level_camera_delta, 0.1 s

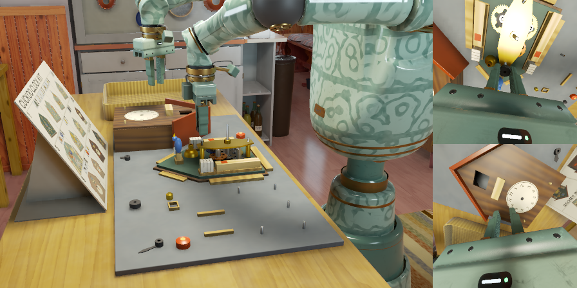R -173 301 1269, 0 100 0, -69 0 -73, 21. L -37 366 1043, 0 100 0, 25 0 -97, 21. Base. Camera 475, 0 36 93, 100 1 0

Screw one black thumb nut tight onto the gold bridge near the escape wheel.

R500500500 L499507500500500500480 B500500500
